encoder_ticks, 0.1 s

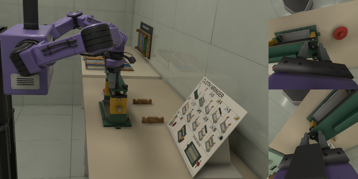R joints 117 32 73 113 -41 -96 -42, 414 -64 205, 0 0 -100, 54 84 0, 34. L joints 120 56 69 122 -42 -102 74, 414 185 205, 0 0 -100, 36 93 0, 34. Torso joints 756. Base. Camera 235 -1285 605, 21 92 -32, 98 -19 8
3378,2416,2883,3336,1587,953,1568,34,3416,2681,2831,3442,1570,884,2889,34,756,0,0,2048

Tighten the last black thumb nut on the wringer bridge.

3296,2431,2962,3338,1565,878,1224,34,3482,2662,2757,3441,1575,933,3260,34,756,0,0,2048
